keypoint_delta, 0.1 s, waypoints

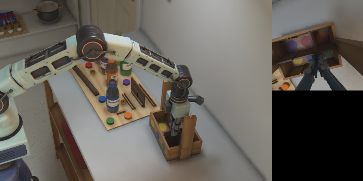R 180 1217 1086, -1 100 1, 30 1 -95, 4. Base. Camera 1309, 2 68 73, 100 -3 0

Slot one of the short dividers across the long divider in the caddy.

R500500501501500494499500502 B500500500
